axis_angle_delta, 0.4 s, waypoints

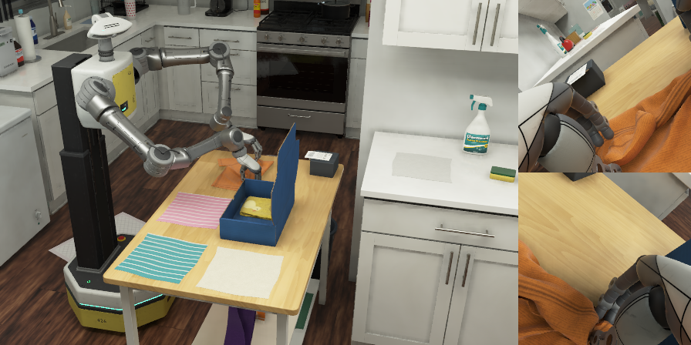R 697 -77 23, -20 2 -98, 98 -3 -20, 13, tips 16 35 133, 24 63 134, 6 66 135, -11 61 132. L 662 139 38, 27 -1 -96, -96 4 -27, 30, tips 15 -28 134, 24 -74 135, 7 -74 135, -11 -74 131. Base. Camera 1223 -2333 1245, -19 87 -45, 98 21 0

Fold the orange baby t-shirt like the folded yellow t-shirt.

right position: -0.2 0.0 1.6; rotation: 0.65 -0.39 0.65 7.2; gripper: 1.4; thumb: -0.1 -0.2 0.1; index: 0.0 -0.1 -0.1; middle: 0.0 -0.1 0.1; ring: 0.0 -0.1 0.0
left position: -0.2 0.0 1.6; rotation: 0.02 0.72 -0.69 4.6; gripper: 3.0; thumb: 0.0 0.0 0.0; index: 0.0 0.0 0.0; middle: 0.0 0.0 0.0; ring: 0.0 0.0 0.0
base: 0.0 0.0 0.0
